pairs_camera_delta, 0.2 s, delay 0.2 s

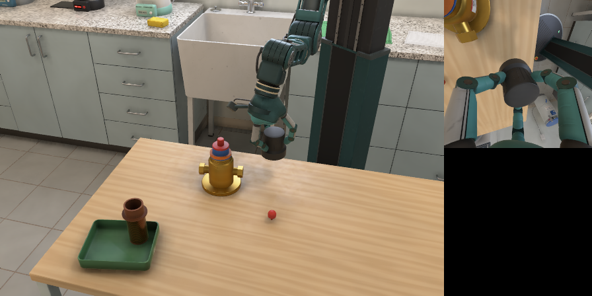R 139 -24 1155, 23 68 70, 70 -62 36, 51, tips 0 -33 151, 30 17 151, -30 18 151. Base. Camera 1603, -1 -83 -55

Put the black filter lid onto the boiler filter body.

position x=-11 y=-65 z=-47 rotation rx=+0.0 ry=+0.8 rz=+0.5 grip=-15 thumb thumb_x=+0 thumb_y=+38 thumb_z=-22 index index_x=-47 index_y=-27 index_z=-36 middle middle_x=+48 middle_y=-27 middle_z=-37 | base forward=+0 left=+0 turn_left=+0.0
